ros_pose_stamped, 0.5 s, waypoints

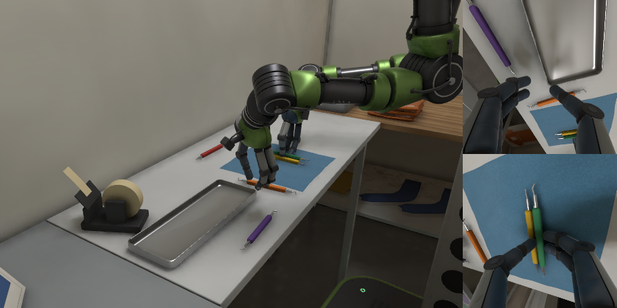R 380 99 23, -3 34 -94, 7 -94 -34, 11, tips 0 -14 146, 12 14 146, -12 14 146. L 298 375 70, -2 -11 -99, 95 -30 1, 30, tips 0 24 145, 12 -23 147, -12 -23 147. Base. Camera -139 1041 470, 56 -73 -39, -79 -61 1
right_pose: {position: {x: 0.3800, y: 0.0985, z: 0.0233}, orientation: {x: -0.984, y: -0.037, z: 0.007, w: 0.173}}
right_gripper: {position: 0.0109}
right_thumb: {thumb_x: 0.0000, thumb_y: -0.0143, thumb_z: 0.1455}
right_index: {index_x: 0.0115, index_y: 0.0136, index_z: 0.1464}
right_middle: {middle_x: -0.0115, middle_y: 0.0139, middle_z: 0.1462}
left_pose: {position: {x: 0.2985, y: 0.3749, z: 0.0700}, orientation: {x: 0.806, y: 0.590, z: -0.041, w: 0.036}}
left_gripper: {position: 0.0298}
left_thumb: {thumb_x: 0.0000, thumb_y: 0.0241, thumb_z: 0.1454}
left_index: {index_x: 0.0115, index_y: -0.0225, index_z: 0.1469}
left_middle: {middle_x: -0.0115, middle_y: -0.0231, middle_z: 0.1465}
base: {forward: 0.0000, left: 0.0000, turn_left: 0.000}

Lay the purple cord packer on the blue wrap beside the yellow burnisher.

right_pose: {position: {x: 0.3510, y: 0.0513, z: 0.0541}, orientation: {x: -0.997, y: -0.037, z: 0.004, w: 0.068}}
right_gripper: {position: 0.0294}
right_thumb: {thumb_x: 0.0000, thumb_y: -0.0239, thumb_z: 0.1455}
right_index: {index_x: 0.0115, index_y: 0.0229, index_z: 0.1463}
right_middle: {middle_x: -0.0115, middle_y: 0.0222, middle_z: 0.1462}
left_pose: {position: {x: 0.2295, y: 0.4589, z: 0.0687}, orientation: {x: 0.647, y: 0.759, z: -0.047, w: 0.052}}
left_gripper: {position: 0.0300}
left_thumb: {thumb_x: 0.0000, thumb_y: 0.0240, thumb_z: 0.1454}
left_index: {index_x: 0.0115, index_y: -0.0226, index_z: 0.1469}
left_middle: {middle_x: -0.0115, middle_y: -0.0227, middle_z: 0.1465}
base: {forward: 0.0001, left: 0.0001, turn_left: 0.000}
